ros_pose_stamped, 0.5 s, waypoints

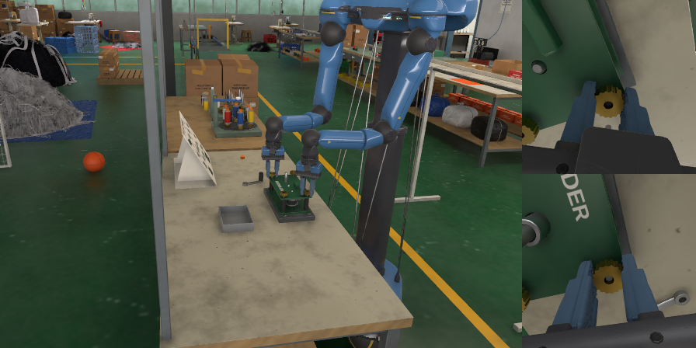R 439 -201 908, 0 0 -100, 82 -57 0, 27. L 464 30 909, 0 0 -100, -45 89 0, 27. Base. Camera 1689 1078 1621, -63 -68 -37, -74 67 3
right_pose: {position: {x: 0.4392, y: -0.2007, z: 0.9082}, orientation: {x: -0.887, y: -0.462, z: 0.001, w: 0.001}}
right_gripper: {position: 0.0269}
left_pose: {position: {x: 0.4644, y: 0.0304, z: 0.9089}, orientation: {x: 0.231, y: -0.973, z: -0.001, w: 0.001}}
left_gripper: {position: 0.0270}
base: {forward: 0.0000, left: 0.0000, turn_left: 0.000}

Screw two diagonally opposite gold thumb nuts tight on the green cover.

right_pose: {position: {x: 0.4386, y: -0.2007, z: 0.9095}, orientation: {x: -0.992, y: -0.128, z: 0.001, w: 0.001}}
right_gripper: {position: 0.0000}
left_pose: {position: {x: 0.4648, y: 0.0306, z: 0.9098}, orientation: {x: -0.114, y: -0.993, z: -0.001, w: 0.000}}
left_gripper: {position: 0.0000}
base: {forward: 0.0000, left: 0.0000, turn_left: -0.001}
